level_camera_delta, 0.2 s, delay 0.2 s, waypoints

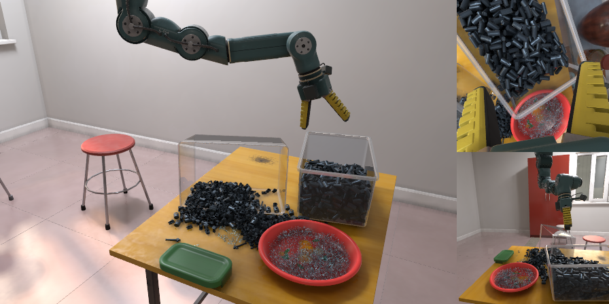R 277 332 992, 36 93 -5, 83 -35 -44, 92. Base. Camera 603, 0 39 92, 100 0 0

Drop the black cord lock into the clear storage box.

done
